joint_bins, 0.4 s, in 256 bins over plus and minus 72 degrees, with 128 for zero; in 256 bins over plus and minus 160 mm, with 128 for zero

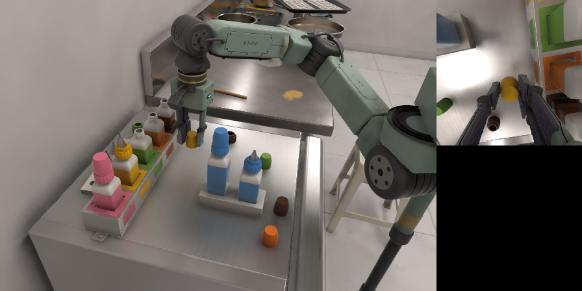R joints 61 106 -74 104 -70 101 -32, 683 -50 83, 0 0 -100, 98 -19 0, 30. Torso joints 571. Base. Camera 466 581 538, 19 -79 -58, -96 -26 5

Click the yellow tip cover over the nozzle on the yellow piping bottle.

111 138 131 109 134 135 127 0 128 128 128 128
